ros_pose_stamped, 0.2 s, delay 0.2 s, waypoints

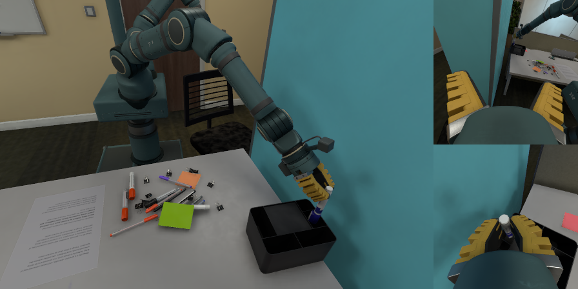R 527 -807 193, 48 -63 -61, -80 -60 0, 14. L 511 63 304, 15 -97 -17, -99 -15 2, 87. Camera 185 -1090 570, 20 79 -58, 97 -22 4
right_pose: {position: {x: 0.5273, y: -0.8073, z: 0.1931}, orientation: {x: 0.803, y: -0.400, z: 0.395, w: 0.198}}
right_gripper: {position: 0.0141}
left_pose: {position: {x: 0.5110, y: 0.0629, z: 0.3040}, orientation: {x: 0.585, y: -0.492, z: 0.485, w: 0.425}}
left_gripper: {position: 0.0870}

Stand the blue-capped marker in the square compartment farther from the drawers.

right_pose: {position: {x: 0.5273, y: -0.8073, z: 0.1251}, orientation: {x: 0.802, y: -0.402, z: 0.396, w: 0.196}}
right_gripper: {position: 0.0100}
left_pose: {position: {x: 0.5112, y: 0.0626, z: 0.3039}, orientation: {x: 0.585, y: -0.492, z: 0.485, w: 0.424}}
